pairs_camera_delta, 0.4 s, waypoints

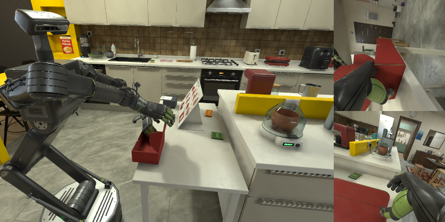R -10 44 833, 32 64 69, 94 -12 -33, 53, tips 15 12 124, 21 81 125, 4 81 125, -13 81 121, -28 84 110. L -77 170 1108, 63 77 2, 25 -23 94, 4, tips 10 -33 123, 19 -51 124, 3 -52 125, -13 -54 122, -27 -57 109. Base. Camera 1394, 2 -90 -43

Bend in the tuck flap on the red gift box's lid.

R: position x=+9 y=-20 z=+40 rotation rx=-16.8 ry=+1.0 rz=+0.0 grip=-17 thumb thumb_x=+0 thumb_y=+8 thumb_z=+0 index index_x=+0 index_y=-9 index_z=+0 middle middle_x=+0 middle_y=-11 middle_z=+0 ring ring_x=+0 ring_y=-11 ring_z=+0 little little_x=+0 little_y=-11 little_z=+0 | L: position x=-4 y=+16 z=+7 rotation rx=+0.0 ry=+1.2 rz=-1.3 grip=-4 thumb thumb_x=+9 thumb_y=-32 thumb_z=-15 index index_x=+0 index_y=+16 index_z=-7 middle middle_x=+1 middle_y=+8 middle_z=-4 ring ring_x=+1 ring_y=+5 ring_z=-2 little little_x=+0 little_y=+2 little_z=+0 | base forward=+0 left=+0 turn_left=+0.0
